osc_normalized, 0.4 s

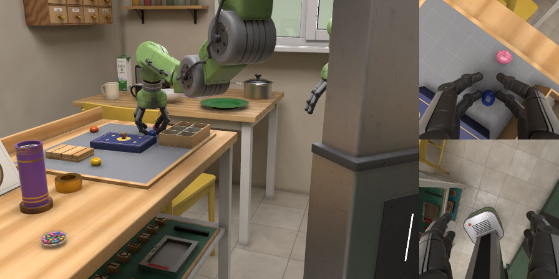R 367 -272 105, 4 2 -100, -40 -91 -3, 126, tips 18 -74 147, 18 74 147, -18 74 147, -18 -74 147. L 631 240 33, 34 -5 -94, -14 -99 0, 22, tips 18 20 146, 18 -19 147, -18 -20 147, -18 20 147. Base. Camera -620 578 377, 88 -38 -29, -40 -92 0

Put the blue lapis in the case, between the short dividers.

[0.000, 0.000, 0.000, 0.000, 0.000, 0.000, -1.00, 0.000, 0.000, 0.000, 0.000, 0.000, 0.000, 0.000, 0.000, 0.000, 0.000, 0.000, 0.000, 0.001, 0.004, 0.002, 0.000, 0.000, 0.000, 0.87, 0.000, -0.041, 0.000, 0.000, 0.042, 0.003, 0.000, 0.000, 0.001, 0.000, 0.001, 0.001, 0.000, 0.000, 0.000]
